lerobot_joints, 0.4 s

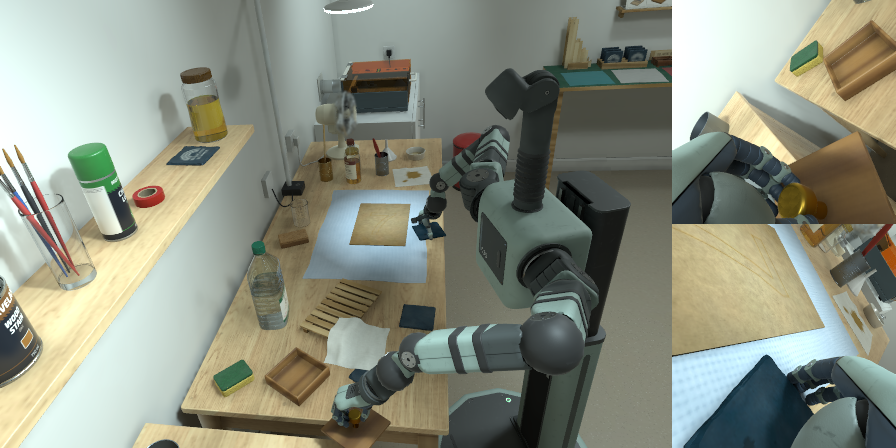R joints 77 125 60 120 41 48 -19, 112 -589 789, -5 -1 -100, 3 -100 1, 81, tips 13 -15 101, 18 94 102, 5 95 103, -11 93 100. L joints 133 51 33 109 29 0 -59, 527 254 950, -1 0 -100, -92 40 1, 20, tips 13 -23 104, 18 -56 105, 3 -55 104, -10 -52 102. Torso joints 727. Base. Camera 570 905 1858, -7 -84 -54, -98 15 -10
{"right_j1.pos": 77.1, "right_j2.pos": 125.4, "right_j3.pos": 60.3, "right_j4.pos": 119.7, "right_j5.pos": 41.2, "right_j6.pos": 48.4, "right_j7.pos": -19.5, "right_grip.pos": 100, "right_thumb_x.pos": 12.8, "right_thumb_y.pos": -14.6, "right_thumb_z.pos": 100.8, "right_index_x.pos": 18.2, "right_index_y.pos": 93.8, "right_index_z.pos": 101.7, "right_middle_x.pos": 4.8, "right_middle_y.pos": 95.5, "right_middle_z.pos": 103.1, "right_ring_x.pos": -10.8, "right_ring_y.pos": 92.9, "right_ring_z.pos": 100.3, "left_j1.pos": 133.2, "left_j2.pos": 50.7, "left_j3.pos": 32.5, "left_j4.pos": 108.9, "left_j5.pos": 29.0, "left_j6.pos": 0.0, "left_j7.pos": -59.0, "left_grip.pos": 25, "left_thumb_x.pos": 12.6, "left_thumb_y.pos": -22.8, "left_thumb_z.pos": 104.4, "left_index_x.pos": 17.7, "left_index_y.pos": -56.3, "left_index_z.pos": 105.0, "left_middle_x.pos": 3.1, "left_middle_y.pos": -55.3, "left_middle_z.pos": 104.2, "left_ring_x.pos": -10.2, "left_ring_y.pos": -52.4, "left_ring_z.pos": 102.2, "t1.pos": 727.0, "forward.pos": 0.0, "left.pos": 0.0, "turn_left.pos": 0.0}

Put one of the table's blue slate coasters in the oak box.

{"right_j1.pos": 78.4, "right_j2.pos": 124.1, "right_j3.pos": 60.5, "right_j4.pos": 119.2, "right_j5.pos": 49.5, "right_j6.pos": 48.9, "right_j7.pos": -8.8, "right_grip.pos": 100, "right_thumb_x.pos": 12.8, "right_thumb_y.pos": -11.4, "right_thumb_z.pos": 101.9, "right_index_x.pos": 17.6, "right_index_y.pos": 89.2, "right_index_z.pos": 103.4, "right_middle_x.pos": 3.6, "right_middle_y.pos": 91.7, "right_middle_z.pos": 103.8, "right_ring_x.pos": -10.8, "right_ring_y.pos": 93.9, "right_ring_z.pos": 100.3, "left_j1.pos": 133.3, "left_j2.pos": 50.7, "left_j3.pos": 32.5, "left_j4.pos": 109.1, "left_j5.pos": 29.2, "left_j6.pos": 0.0, "left_j7.pos": -58.9, "left_grip.pos": 7, "left_thumb_x.pos": 14.6, "left_thumb_y.pos": -40.8, "left_thumb_z.pos": 99.3, "left_index_x.pos": 17.4, "left_index_y.pos": -42.5, "left_index_z.pos": 100.4, "left_middle_x.pos": 3.8, "left_middle_y.pos": -51.5, "left_middle_z.pos": 102.9, "left_ring_x.pos": -10.2, "left_ring_y.pos": -52.6, "left_ring_z.pos": 102.2, "t1.pos": 726.8, "forward.pos": 0.0, "left.pos": 0.0, "turn_left.pos": 0.0}
